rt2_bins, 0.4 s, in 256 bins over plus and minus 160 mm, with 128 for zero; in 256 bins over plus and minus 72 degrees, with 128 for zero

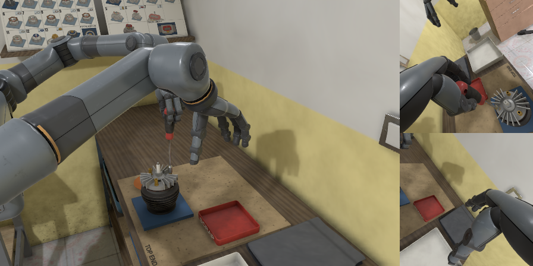R 516 -335 417, 0 1 -100, 94 35 0, 96, tips 17 -13 122, 29 106 123, 6 107 125, -18 107 121. L 549 12 351, 0 0 -100, -9 100 0, 30, tips 17 -24 123, 26 -71 124, 6 -70 124, -13 -40 67. Base. Camera 223 -862 738, 40 81 -43, 89 -45 -2

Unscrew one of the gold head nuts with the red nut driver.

0 128 128 128 128 128 128 0 128 128 128 128 128 128 128 128 128 128 128 128 129 128 128 129 128 196 231 129 117 126 128 133 127 128 132 126 128 128 125 128 128 128
